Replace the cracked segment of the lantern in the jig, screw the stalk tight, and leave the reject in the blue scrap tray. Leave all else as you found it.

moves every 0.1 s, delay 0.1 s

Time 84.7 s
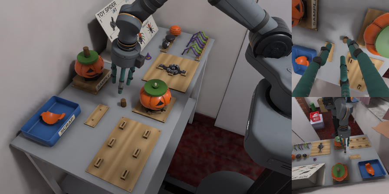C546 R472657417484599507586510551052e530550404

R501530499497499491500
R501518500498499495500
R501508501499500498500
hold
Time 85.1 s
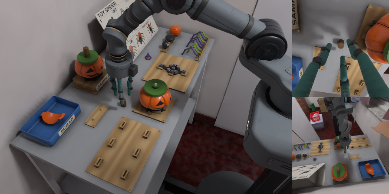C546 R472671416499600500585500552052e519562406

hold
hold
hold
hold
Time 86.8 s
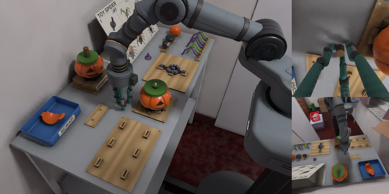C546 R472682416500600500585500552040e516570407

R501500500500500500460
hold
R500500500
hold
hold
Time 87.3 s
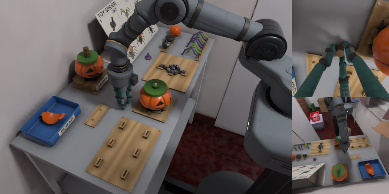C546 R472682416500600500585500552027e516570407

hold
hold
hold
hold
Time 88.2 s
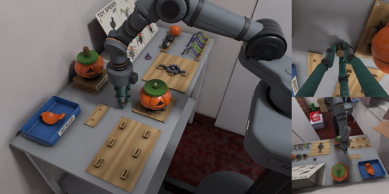C546 R472679416500600500585500553024e517567407

R499453500504493508500e527465495
R499450501505492509500e531463494
R501449501506492509500e533464493
R504450499505491508500e534466494
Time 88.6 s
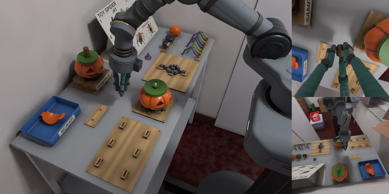C546 R472660417487599506579507561024e528552404

R519460497503489503500e535471497
R536473497500488497500
R547488496498489492500
R551501495496490488500
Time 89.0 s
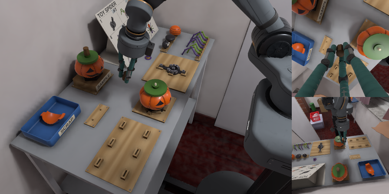C546 R480642416479597509568508573024e545538403

R549506495496491487500
R544506495496493488500
R533504496497495491500
R520503498498497494500
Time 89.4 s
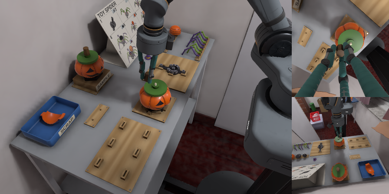C546 R501643413494600502558502581024e552534404

R509502499499498496500
hold
R500501500
hold
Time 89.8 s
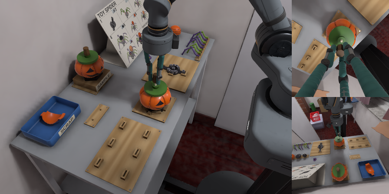C546 R506643413500600500555500583024e552534405

hold
R500502505
R500506509
R501510508
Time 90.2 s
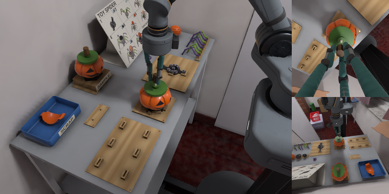C546 R507644414500600500555500583024e552534405

R500512505
R500511502
R500508500
R500506500
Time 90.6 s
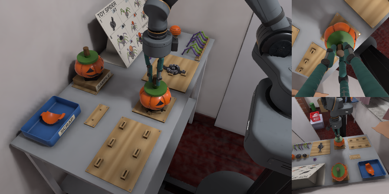C546 R507649416500600500555500583024e550536407

R500505500
R500503500
hold
hold
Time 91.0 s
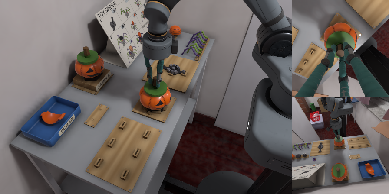C546 R507650416500600500555500583024e549537407

R500502500500523500500
R500502500500547500500
R500502500500555500500
R500502500500555500500
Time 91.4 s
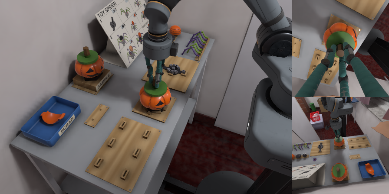C546 R507650416500600500580500559024e549537407

R500502500500555500500e501502500
R500502500500555500500
R500502500500555500500
R500502500500555500500
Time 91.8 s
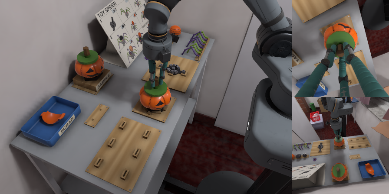C546 R507650416500600500598500480024e549537407

R500502500500555500500
R500502500500555501500
R500502500500555501500
R500502500500555500500e501503501
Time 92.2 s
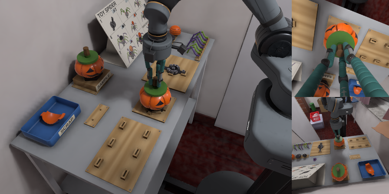C546 R507650416500600500551500414024e549537407

R500502500500555500500
R500502500500555501500
R500502500500556501500
R500502500500556500500
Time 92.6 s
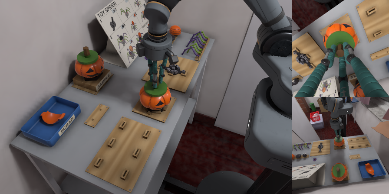C546 R507651416500600500471500404024e549537407

R500502500500555501500
R500502500500555501500
R500502500500555500500
R500502500500555500500
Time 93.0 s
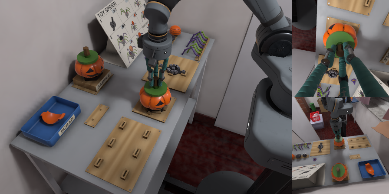C546 R507651416500600500409500458024e549537407

R500502500500555500500
R500502500500556500500
R500502500500555500500e501501500
R500502500500555500500
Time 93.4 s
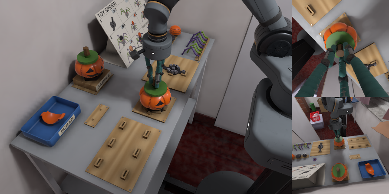C546 R507651416500600500408500539024e548536407

R500502500500555500500
R500502500500555500500
R500502500500556500500
R500502500500552500510
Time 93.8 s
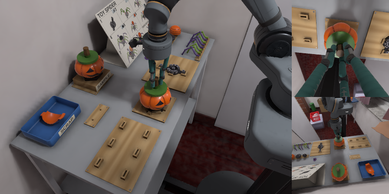C546 R507651416500600500467500594024e548536407

R500502500500534500508
R500502500500511500500
R500500500500481500500e502503501
R501499500500457500500
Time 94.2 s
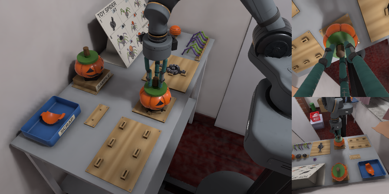C546 R507651416500600500517500599033e547536407

R500499500500447500500
R500500500500446500500
R500501500500446500500
R500500500500445500500
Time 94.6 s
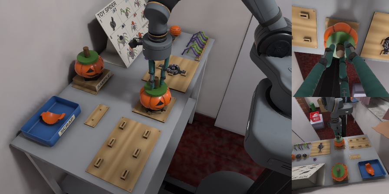C546 R507651416500600500447500585033e548536407

R500500500500445500500
R500500500500445500500
R500500500500446500500
R500500500500446500500
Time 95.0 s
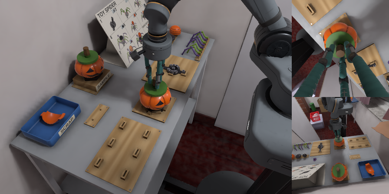C546 R507651416500600500401500517033e548536407

R500500500500446500500
R500500500500445500500e503503501
R500500500500445500500
R501499500500445500500
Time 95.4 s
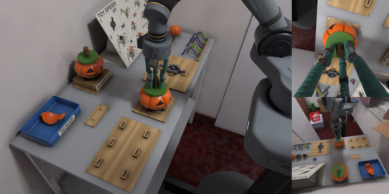C546 R507651416500600500421500438033e549537407

R500499500500445500500
R499500500500446500500
R499500500500446500500
R500500500500445500500
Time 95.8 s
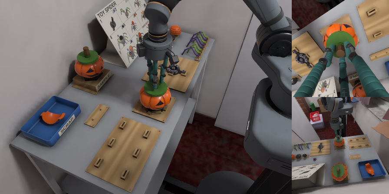C546 R507651416500600500493500400033e549537407

R500500500500445499500
R500500500500446499500
R500500500500446500500
R500500501500445500500
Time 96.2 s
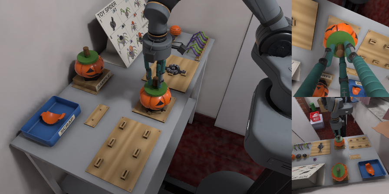C546 R507651416500600500570500428033e549537407

R500500501500445500500e503503501
R500500500500445500500
R501500499500446500500
R500500499500446500500
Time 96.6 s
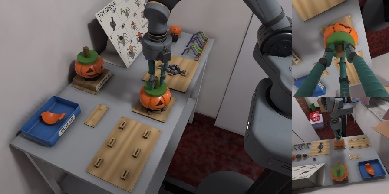C546 R507651416500600500600500504033e549537407

R499500500500445500500
R500500501500449500467
R500500501500467500500
R500500500500486500500
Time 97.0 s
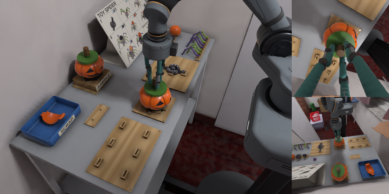C546 R507651416500600500566500575032e549537407

R500500500501496500500
hold
hold
R500500500500523500500
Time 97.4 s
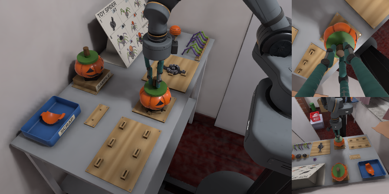C546 R507651416500600500555500583025e549537407

R500500500500547500500
R500500500500554500500
R500500500500554500500
R500500500500555500500e503501500
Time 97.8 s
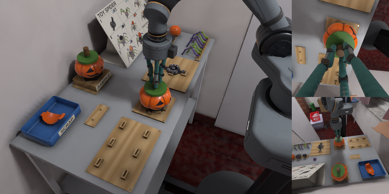C546 R507651416500600500591500542024e549537407

R500500500500555500500
R500500500500554500500
R500500500500555500500
R500500500500555500500
